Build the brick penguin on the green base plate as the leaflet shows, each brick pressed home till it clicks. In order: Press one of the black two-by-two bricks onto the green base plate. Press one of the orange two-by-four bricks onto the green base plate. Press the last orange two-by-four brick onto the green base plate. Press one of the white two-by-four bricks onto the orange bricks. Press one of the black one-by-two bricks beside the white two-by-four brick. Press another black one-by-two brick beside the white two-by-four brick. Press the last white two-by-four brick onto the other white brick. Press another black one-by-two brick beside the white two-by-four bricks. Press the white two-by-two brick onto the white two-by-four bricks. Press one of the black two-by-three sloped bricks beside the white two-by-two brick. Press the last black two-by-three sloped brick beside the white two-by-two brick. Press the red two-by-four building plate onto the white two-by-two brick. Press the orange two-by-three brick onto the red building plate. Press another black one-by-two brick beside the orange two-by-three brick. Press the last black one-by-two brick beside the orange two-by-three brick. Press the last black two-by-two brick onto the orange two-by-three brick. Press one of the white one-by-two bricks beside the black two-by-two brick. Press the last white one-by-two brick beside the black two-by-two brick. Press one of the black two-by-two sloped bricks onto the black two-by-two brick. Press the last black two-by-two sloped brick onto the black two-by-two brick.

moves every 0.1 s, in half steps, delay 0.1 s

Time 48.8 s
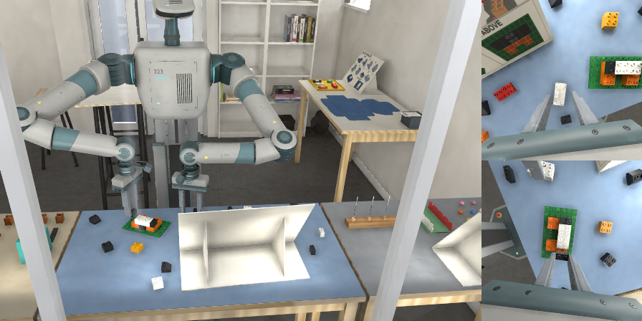C527 R402722562500600500469500405030e322629553 L459725564500600500402500518052e541654582

R499512502 L505510502500542500500
L504506502500530500500
hold
L501500503
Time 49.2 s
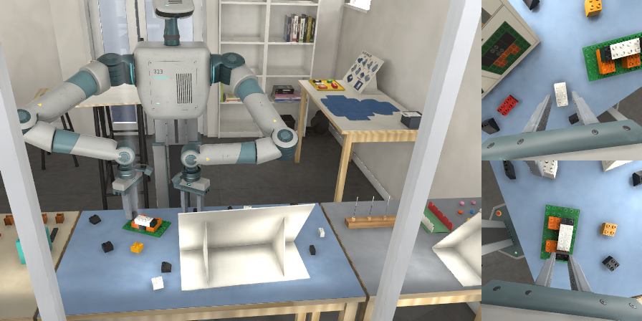C527 R402725562500600500470500404030e322631553 L460727565500600500408500540052e543652582

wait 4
L499498502
hold
hold
hold
R504502502
R507508499
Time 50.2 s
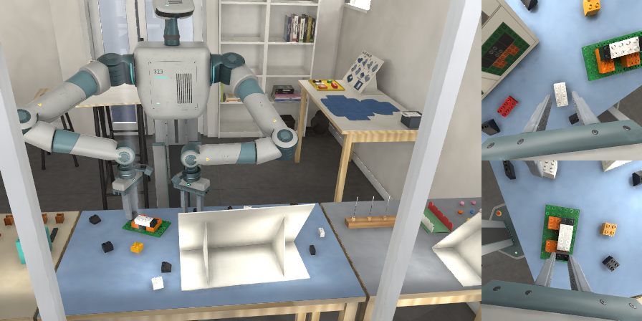C527 R402725562500600500470500405030e322630553 L460727565500600500408500540052e543652581

R509510500499498502500
R507508499
R504506502
hold
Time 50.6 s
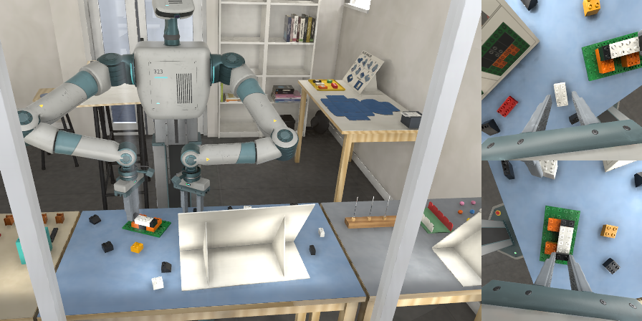C527 R403726562500600500471500404030e324632553 L460727565500600500408500540052e542652581

R501504503
R499504502
R499510502
R499518502
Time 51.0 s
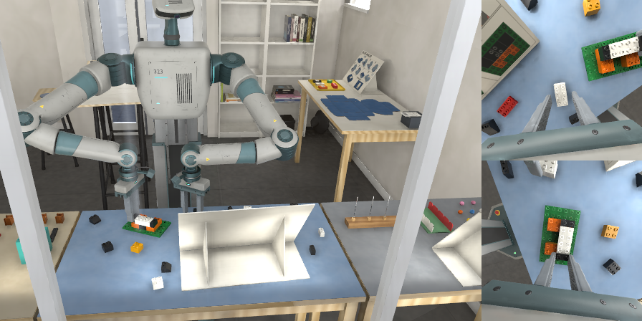C527 R403727562500600500471500404030e324632553 L460727565500600500408500540052e542652581

R499524502
R499528502
hold
R499518502500500500500
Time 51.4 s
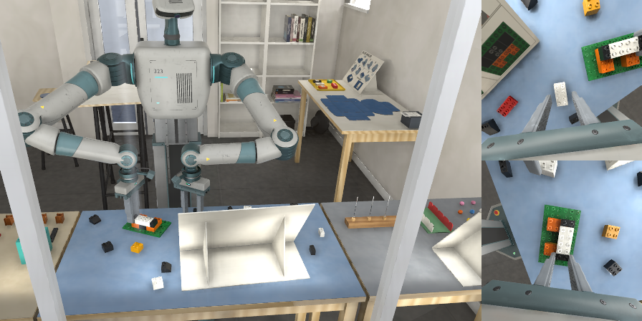C527 R403728562500600500471500404031e324633553 L460727565500600500408500540052e542652581

R499510502
R499502502
R499500502
hold
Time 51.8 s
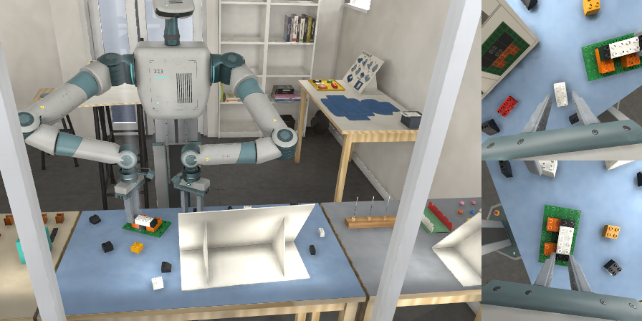C527 R403728562500600500471500404030e324633553 L460727565500600500408500540052e542652581

hold
R501500503500500500518 L503514503498500499500
L503530503
L505540504
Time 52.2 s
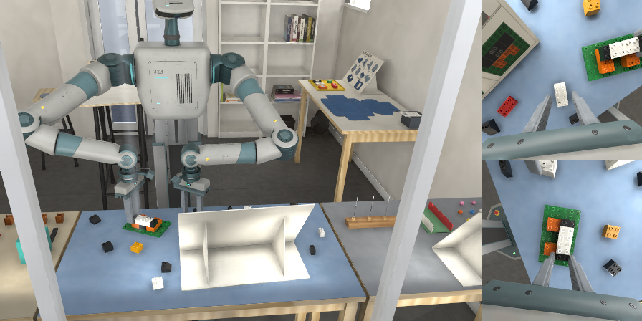C527 R403729562500600500471500404049e324633553 L460727565500600500408500540052e543652582

R499494502 L503538503
R499476502500502500500 L501528503
R498456499500508500500 L499518502498500499488
R484446486500520500500
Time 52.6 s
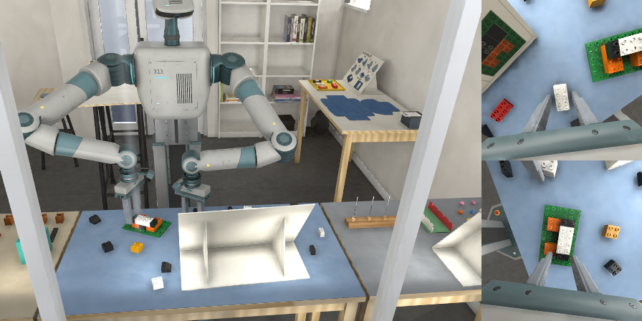C527 R403728562500600500471500404048e324632553 L460734565500600500409500540052e542656583

R463450475500534500500 L501500503500500500460
R440462462500542500500
R424476459500544500503
R415488466500544500500 L499498502
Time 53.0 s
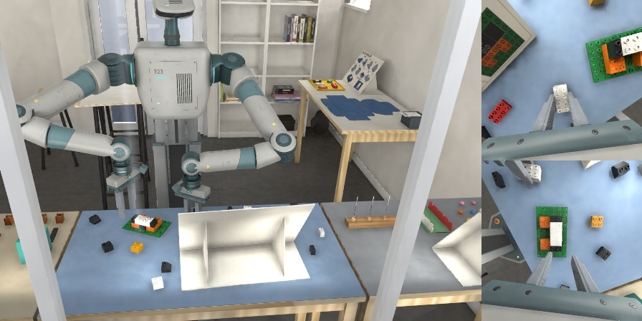C527 R398719558500600500455500411048e317627555 L460735565500600500409500540031e542656584

R408494480500546500500
R406496504500546500500
R410498525500546500500 L501496503
R420498545500544500500 L501478503500504500500
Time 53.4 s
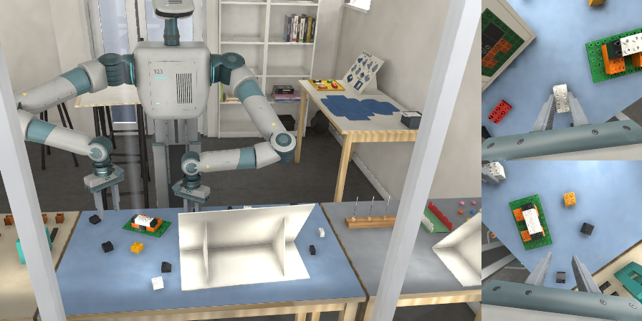C527 R382718553500600500432500427051e302624566 L460735565500600500409500540031e542656584

R433498555499544502500 L501458503500508500500
R448498557499544502500e455494552 L494444499500520500500
R461498553499546502500 L485442500500534500500e488456468
R473498545500546500500 L466446498500542500500
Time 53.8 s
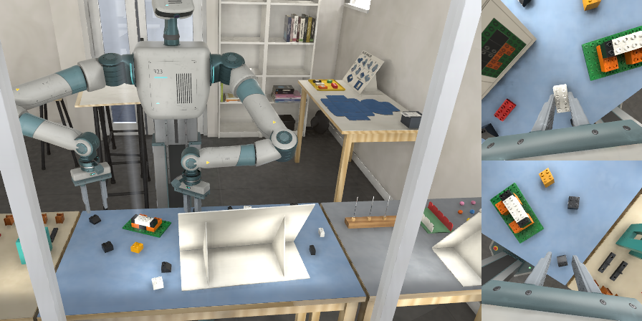C527 R369718562500600500415500448051e290623578 L460730565500600499411500545031e542653582

R480498535502542501500 L454448495500546500500
R489498524502528501500 L442454493500546500500
R497498512500514500500 L437460493500546500500
L433470492500546500500
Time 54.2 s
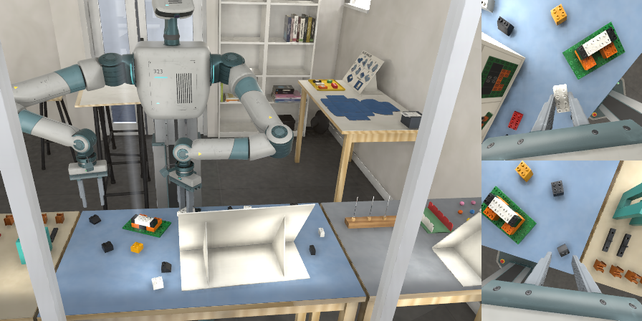C527 R365718568500600500404500471051e286623584 L452720564500600500426500567031e536646575

L431478493500546500500
L427486491500546500500
L426492493500546500500
L425496490498546499500
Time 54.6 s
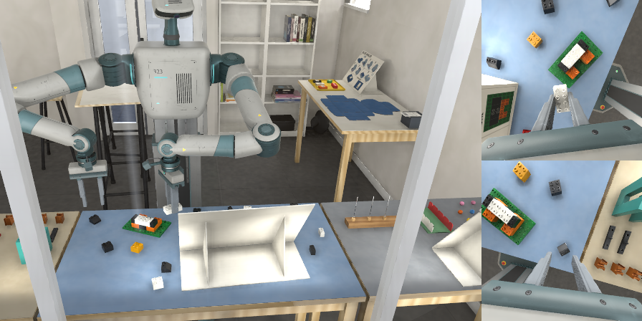C527 R365717568500600500404500473051e286623584 L440716562501600500448500585031e524643568

L426498493497546501500
L431502493499546502500
L437504493499546502500
L444508492500546500500
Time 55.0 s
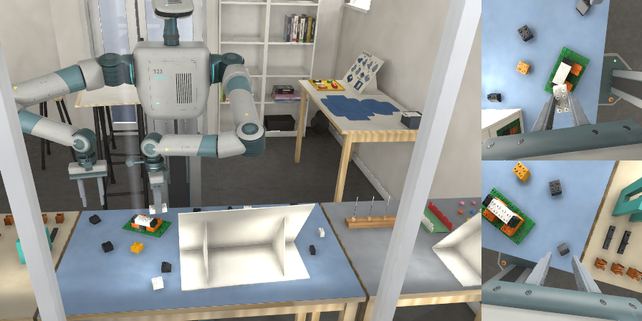C527 R365717568500600500404500473051e286623584 L427716560501600500474501597031e511641564

L451510493500546500500
R501498503 L460512495500546500500e456488491
L470514498499546502500
L480514500499544502500
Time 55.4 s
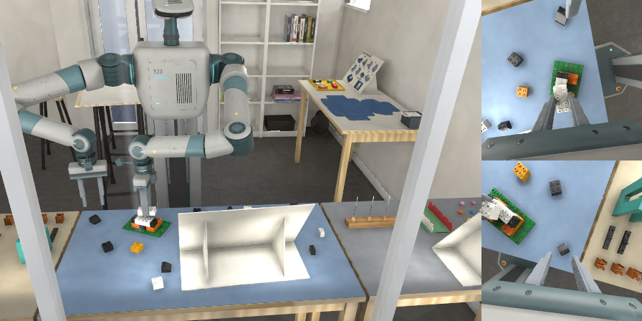C527 R365717568500600500404500473051e286623584 L417718559501600500503500600031e501640562

L488512501499542502500
L497508503500530500500
hold
hold
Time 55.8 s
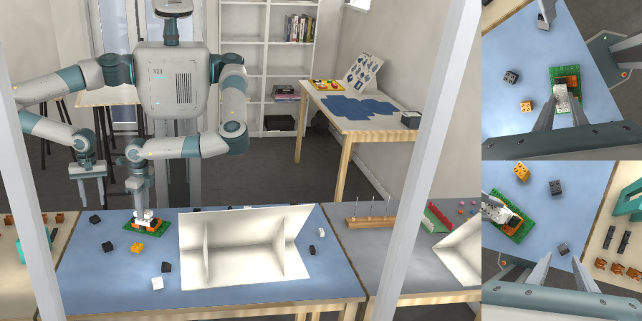C527 R365717568500600500404500473051e286623584 L414721558500600500528500596031e498638562

hold
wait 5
L504502500
L504506500
L504510500
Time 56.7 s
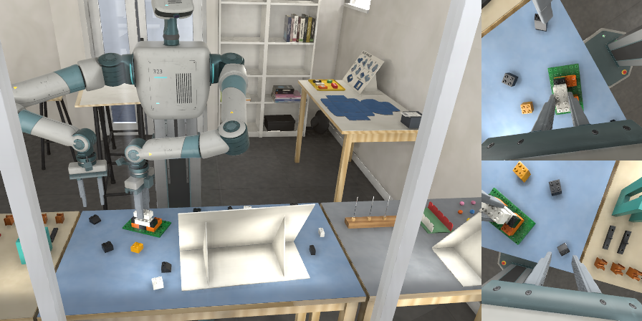C527 R365717568500600500404500473051e286623584 L415721558501600500529500596031e498638562

L504510502
L502508501
L501506503
L499502502
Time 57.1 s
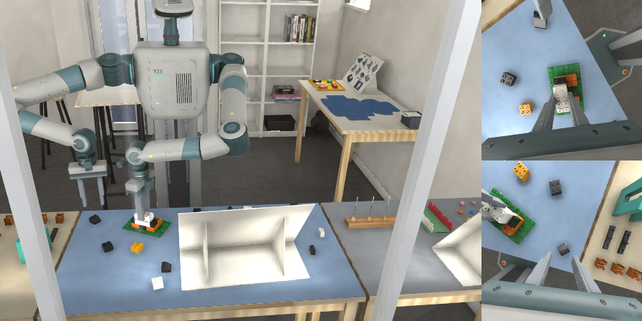C527 R365717568500600500404500473051e286623584 L415723558501600500529500596031e498640562

L499502502
L500500500
L503500499
L504500500
L507500503
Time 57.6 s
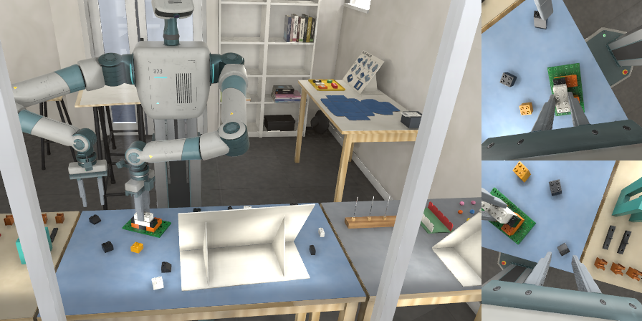C527 R365717568500600500404500473051e286623584 L415723558500600500529500596031e498640562

L506502505
L503502508
L500510504
L499516502
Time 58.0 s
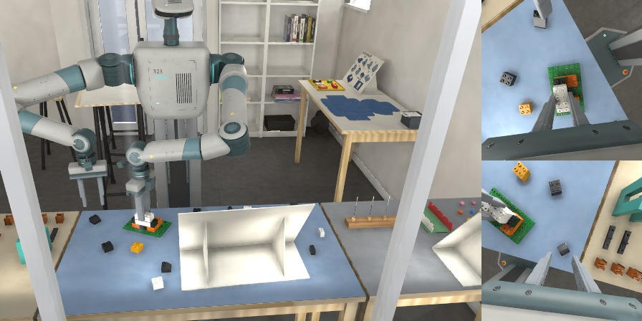C527 R365717568500600500404500473051e286623584 L415723558500600500529500596031e498640562

L499522502
L499526502
hold
hold
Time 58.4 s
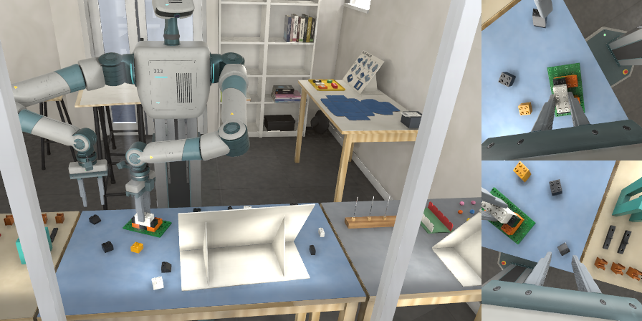C527 R365717569500600500404500473051e286623584 L415724558501600500529500596031e498640562

L501510503
L501502503
hold
L499500502
hold
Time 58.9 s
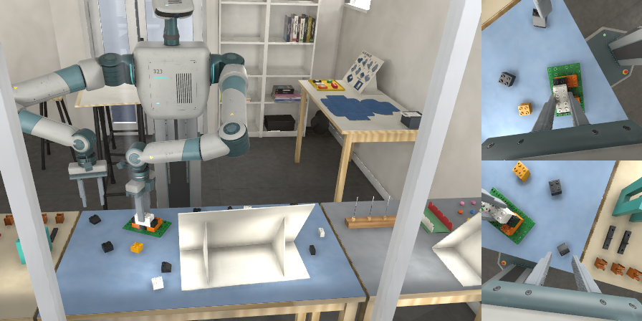C527 R365718568500600500404500473051e286623584 L415724558501600500529500596031e498641562

hold
hold
L501500503500500500518
hold
hold
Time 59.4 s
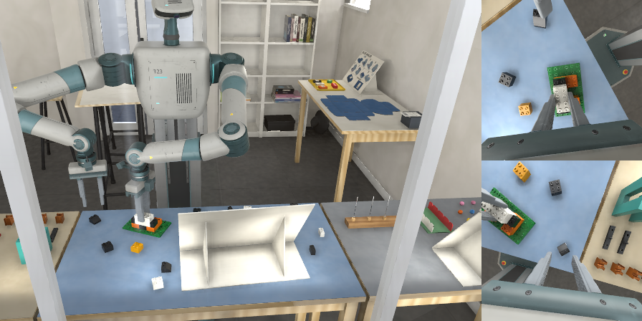C527 R365717568500600500404500473051e286623584 L415724558501600500529500596038e498641562

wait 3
L502496501
L502476501499498502500
L507454503499492502500
L536440512499480502500
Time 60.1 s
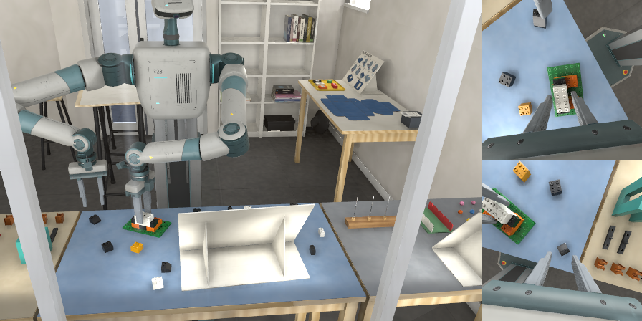C527 R365717568500600500404500473051e286623584 L415724558501600500529500596049e498640562

R505498502500502500500 L571444523500466500500
R525498498502512501500 L604460532500458500500e602486511
R549496494502526501500 L622478536500454500503e617494522
R580496488502534501500 L631494540502454501500e627500534
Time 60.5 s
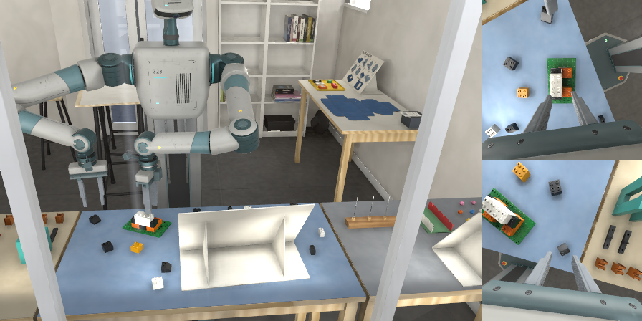C527 R365717568500600500403500475051e287623583 L425714561500600499512501599049e509636562

R605496486499538502500 L633504541502454501500
R622496487499538502500 L633508541503454499500
R630494489500538500500 L633508541503454499500
R632494494500536500500e622540415 L631508540501454498500
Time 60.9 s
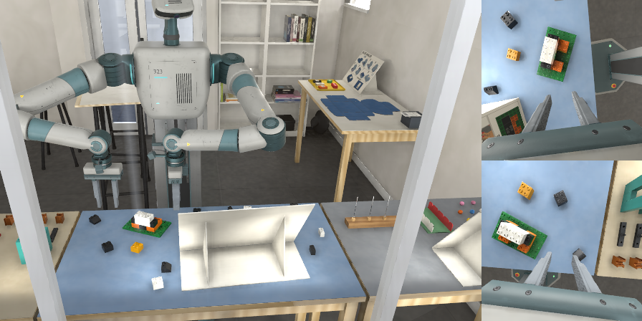C527 R382717566499600500400499497051e300629569 L448714567499600499484501599052e532637569

R634494499498536499500e630538423 L631508540500454500500
R635494502498536499500 L631508540500454500500
R635494506498538499500 L633508541500454500500
R634494510500538500500 L630510542503454499500
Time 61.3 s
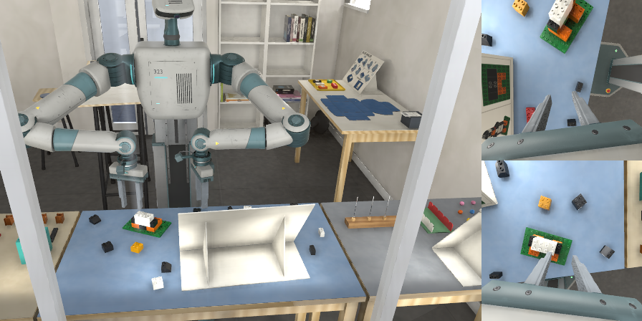C527 R406716564500600500402499519051e323637555 L471716574499600499457501590052e555638583

R634496515500538500500 L629510541503454499500
R632496518498538499500 L629508539501454498500e599474615
R632496525498536499500 L629508539501454498500e594468622
R630500528498536499500 L629508539500454500500e586464629
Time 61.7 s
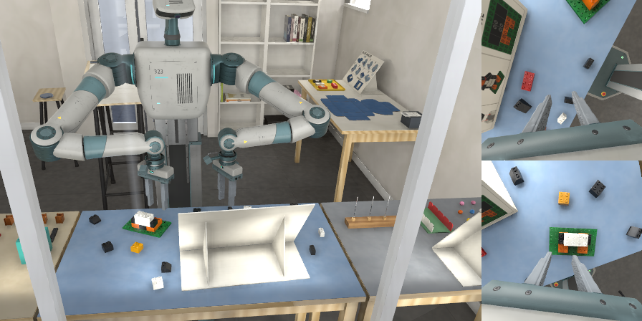C527 R430716566499600501409499542051e348644547 L494718581499600500433500574052e575636603

R627506534499536497500 L629508539500454500500e578464634
R626512537499538497500 L629508539500454500500e565460633
R624512541499538497500 L628508538501454498500
R623512545498538499500 L628508538501454498500
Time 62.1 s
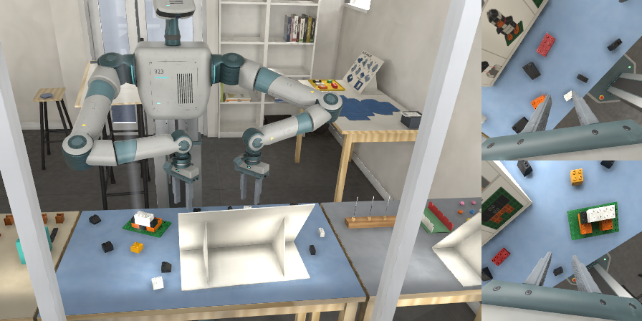C527 R453717571499600501421499561051e372650547 L518719587499600500415499552052e590629627

R621514548498536499500 L628506538501454498500
R619514552498536499500 L628508538500454500500
R615516556499538497500 L626508537500456500500
R603518553499538497500 L614514534498454499500
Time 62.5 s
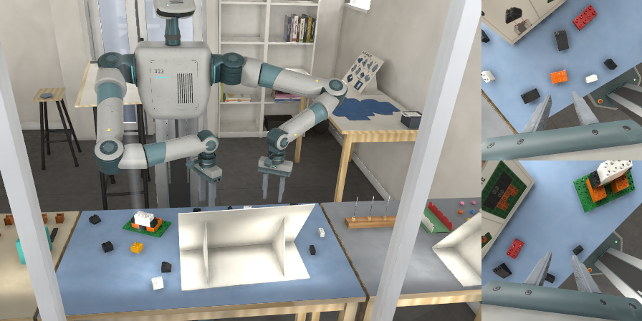C527 R475720579499600500437499578051e395656552 L541721594499600500403499526052e596621649

R586524548499538497500 L599520529499454497500
R561530534499536497500 L572526521501454498500
R539532524499534497500 L548528515500458500500
R518522513498524499500 L523520508500470500500
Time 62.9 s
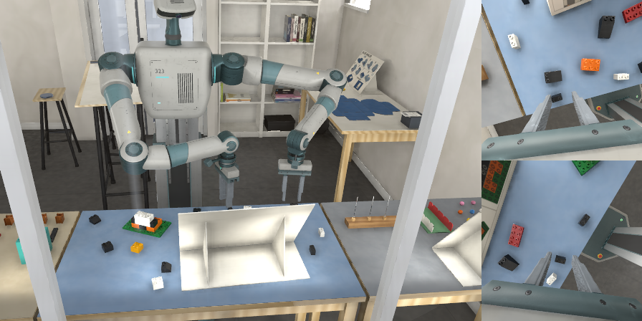C527 R492724588499600501457499590051e411661561 L560725599500600500400500498052e598616663

hold
L501500503
R499498502501500498500
hold
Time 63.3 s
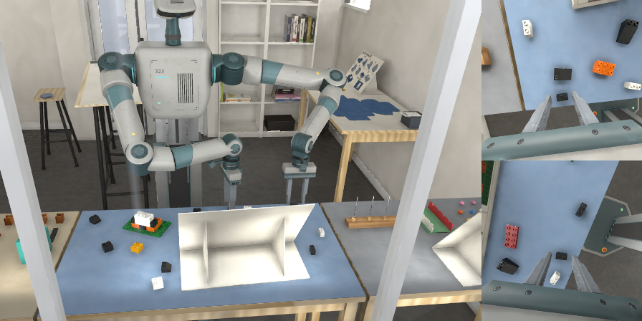C527 R494727589499600500467500594051e414663564 L563728600499600500401499485052e598616664

hold
hold
hold
R495500502 L496498500
R493500501 L494498499
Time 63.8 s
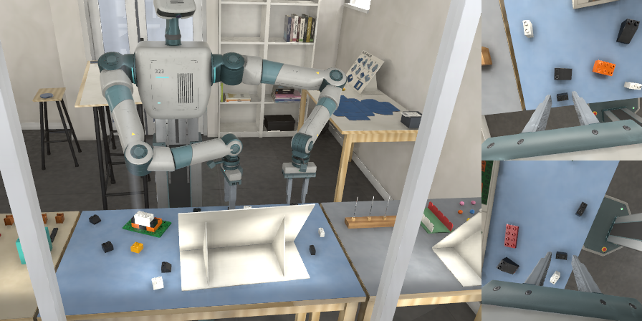C527 R495727589500600501467499594051e414663564 L563728600500600500401499485052e598616664

hold
hold
hold
R500514500500498500500
R498530499498496499500
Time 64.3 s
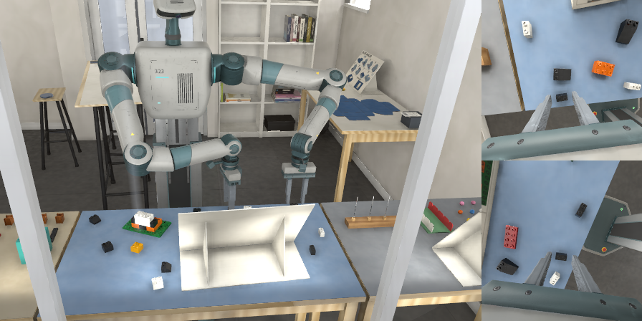C527 R494727589500600501467499594051e413663563 L562728600500600500401500485052e598616663

R497540501
R497538501
R497526501
R497516501
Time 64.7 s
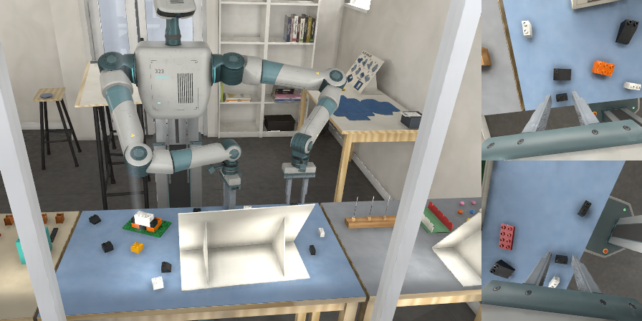C527 R494733589500600500465500594051e412666565 L562728600500600500401499485052e598616663

hold
hold
hold
R499498502500500500460
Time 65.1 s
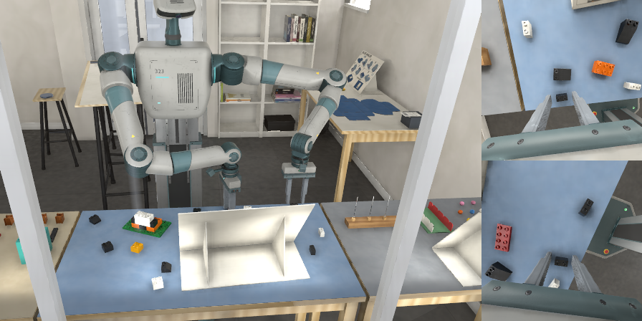C527 R494735589500600500465500594051e412666565 L562728600500600500401499485052e598616663

R499498502500500500460
R499498502500500500462
hold
R497486501
R497464501500502500500
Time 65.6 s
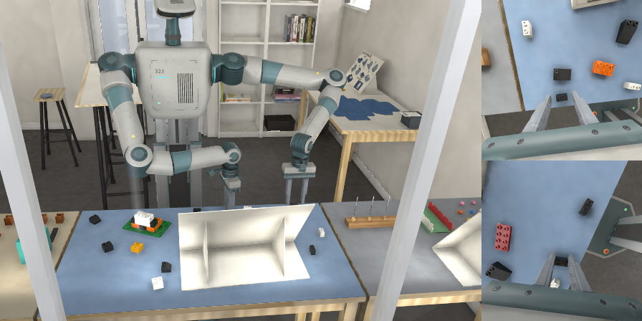C527 R494735589500600500465500594031e412666565 L562728600499600500401499485052e598616663

R482442496500508500500
R455428488500514500500
R422430478500520500500e437490465
R397442471500522500500e412480451
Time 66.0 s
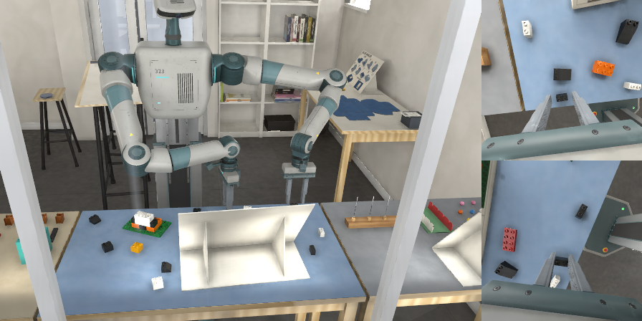C527 R491727588500600500469500595031e410664562 L563728600499600500401499485052e598616663

R379458467502522501500e397468447
R371466466501522503500 L497496501
R369472465501522503500
R369472465501522503500
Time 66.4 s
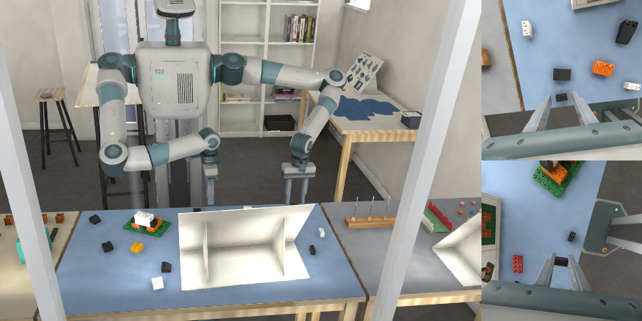C527 R472718583501600500482501598031e392659554 L562728600499600500401499485052e598616664

R369474465501522503500
R369472465501524503500e371454474
R369476465499524502500e364448480
R369480465500524500500e363450493
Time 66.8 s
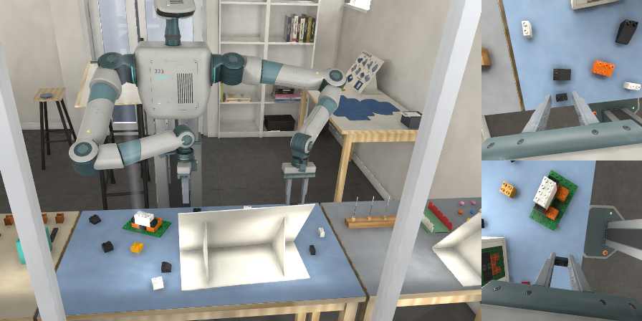C527 R450714576500600500496500600031e369656550 L562728600499600500401499485052e598616664

R369488465502522501500
R367494464502522501500
R369500465502522501500
R371506466499522502500
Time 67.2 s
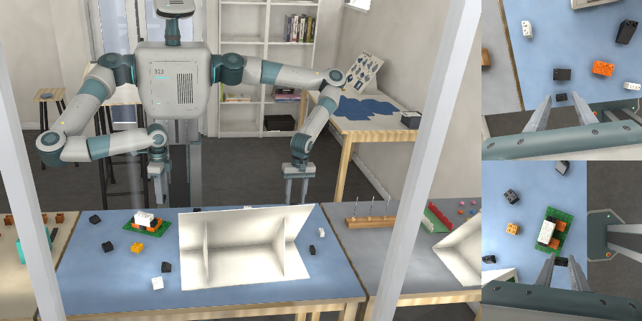C527 R427711569501600500510500599031e343649550 L562728600499600500401499485052e598617664

R387518469499522502500
R409532474499522502500
R439542484500520500500
R468544492
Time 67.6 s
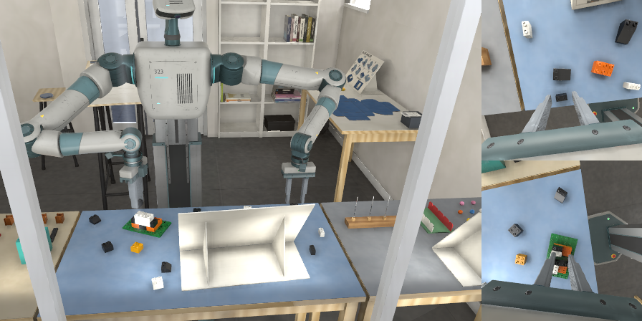C527 R406714564500600500524500597031e321646559 L562727600500600500401499485052e598616664

R487536499500506500500
hold
hold
hold
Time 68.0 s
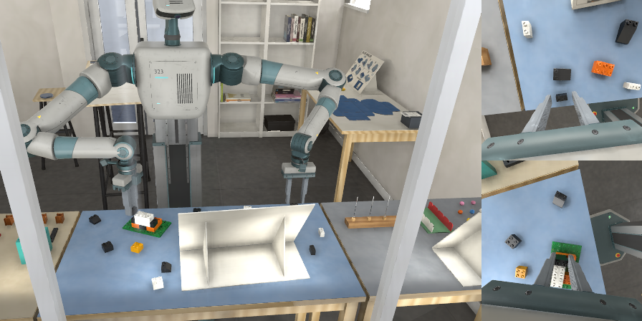C527 R402721563500600501529499596031e318648563 L562728600500600500401499485052e598617664

hold
R501502498
R504506495
R506508496
R505508498
